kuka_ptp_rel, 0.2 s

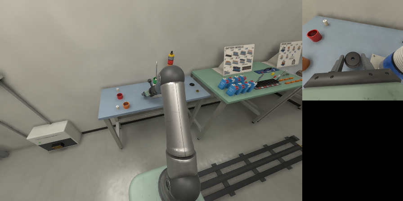R joints 8 42 -2 98 100 27 57, 731 -18 793, 70 32 -64, 42 -91 0, 52. Torso joints 380. Base. Camera 12 128 1395, 70 -20 -69, -27 -96 0

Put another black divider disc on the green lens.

PTP_REL {A1 -0.03, A2 -3.69, A3 -0.54, A4 0.06, A5 -6.73, A6 0.56, A7 7.78}
GRIP(42.6)
